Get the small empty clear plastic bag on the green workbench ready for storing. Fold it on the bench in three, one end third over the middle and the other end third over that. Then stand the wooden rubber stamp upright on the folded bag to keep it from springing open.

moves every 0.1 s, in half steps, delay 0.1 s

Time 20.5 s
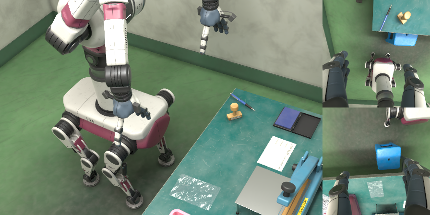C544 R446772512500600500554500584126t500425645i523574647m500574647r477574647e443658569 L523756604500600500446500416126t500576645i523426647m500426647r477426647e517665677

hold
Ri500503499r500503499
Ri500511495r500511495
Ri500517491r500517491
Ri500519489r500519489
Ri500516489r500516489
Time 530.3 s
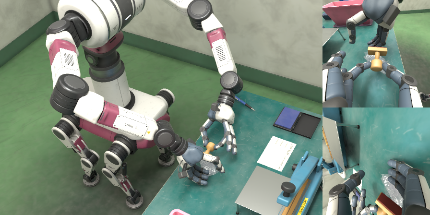C544 R511806483563577486425564517055t500463645i523535647m500536646r477535647e408718500 L513801512461553424416514553022t500522644i523422645m500482646r477420645e515741627

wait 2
L502496502
L504494504
L505490506
L503490506
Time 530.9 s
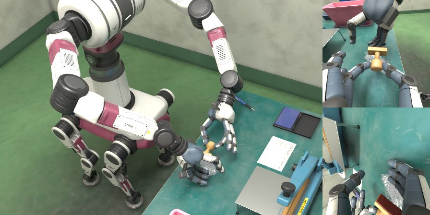C544 R511806483563577486425564517055t500463645i523535647m500536646r477535647e408718500 L514800513461553424416514553022t500522644i523422645m500482646r477420645e516740627

L503490506
L505490506
L505490508
L505490508
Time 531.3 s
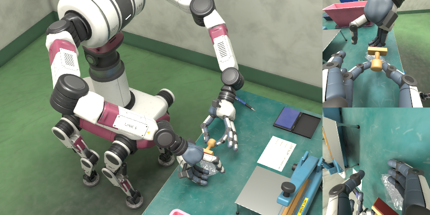C544 R511806483563577486425564517055t500463645i523535647m500536646r477535647e408718500 L515798514461553424416514553022t500522644i523422645m500482646r477420645e518738629

L503490506
L504492504
hold
L500498502
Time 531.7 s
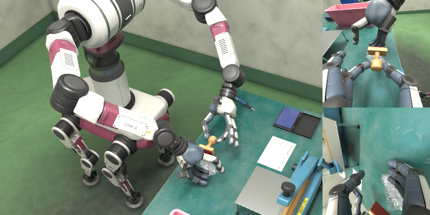C544 R511806483563577486425564517055t500463645i523535647m500536646r477535647e408718500 L516797515461553424416514553022t500522644i523422645m500482646r477420645e520736631

hold
hold
hold
Le500512502
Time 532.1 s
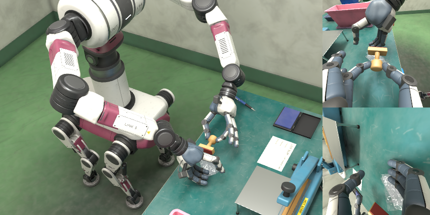C544 R511806483563577486425564517055t500463645i523535647m500536646r477535647e408718500 L516796516461553424416514553022t500522644i523422645m500482646r477420645e520736631

Le501522508
Le501530510
Le501532510
Le499532510
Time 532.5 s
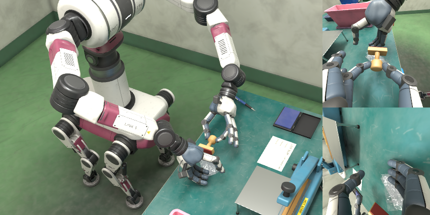C544 R511805483563577486425564517055t500463645i523535647m500536646r477535647e408718500 L516796516461553425416514553022t500522644i523422645m500482646r477420645e520740633

Le497534508
Le495534508
Le494536505
L500500500e492532505
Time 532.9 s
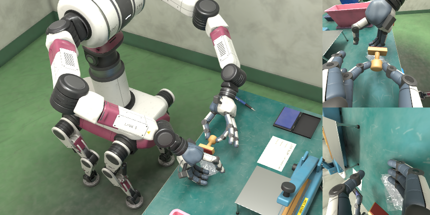C544 R511806483563577486425564517055t500463645i523535647m500536646r477535647e408718500 L516796516461553425416514553022t500522644i523422645m500482646r477420645e519747635

L503498506502502498500e499514506
L507496515508502497500e509492507
L514494525514502495500
L519494534521502492500
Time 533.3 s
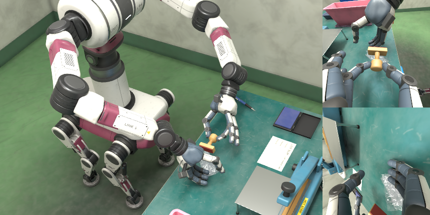C544 R511806483563577486425564517055t500463645i523535647m500536646r477535647e408718500 L517796518461556427417513554022t500522644i523422645m500482646r477420645e519750636

L521492538525502490500
L521492540525502490500
L521494538525504490500
L519494538525504488500
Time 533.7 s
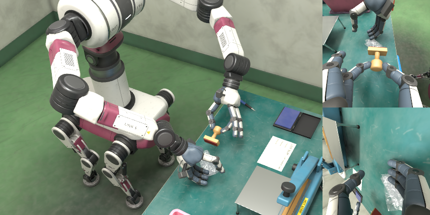C544 R511806483563577486425564517055t500463645i523535647m500536646r477535647e408718500 L521795526465571438418509557022t500522644i523422645m500482646r477420645e524741638

L515496535525504484500
L513496533526506482500e501464494
L513498531526506480500
L513500531524506480500
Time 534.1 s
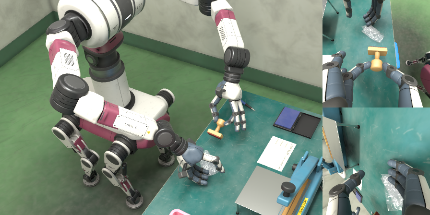C544 R511805483563577486425564517055t500463645i523535647m500536646r477535647e408718500 L525794534472584454421508561022t500522644i523422645m500482646r477420645e525732638

L511498531524506480500
L513498533526506480500
L511498531526506478500
L513498531526506478500
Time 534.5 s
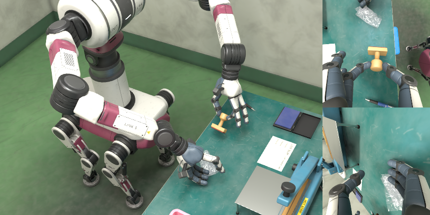C544 R511806483563577486425564517055t500463645i523535647m500536646r477535647e408718500 L528794541484594471425508566022t500522644i523422645m500482646r477420645e524725636

L511498531524506480500
L511500531524506480500e487484483
L508502527524506478500e484488479
L506502521524506478500
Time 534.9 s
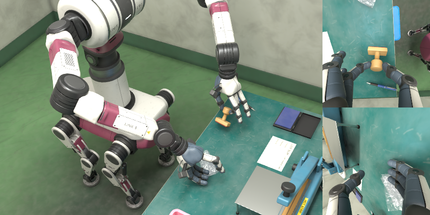C544 R511805483563577486425564517055t500463645i523535647m500536646r477535647e408718500 L531794548498599488429507571022t500522644i523422645m500482646r477420645e522719632

L506504519522506476500
L505504516522506476500
L503504516522508476500
L503504516522506478500
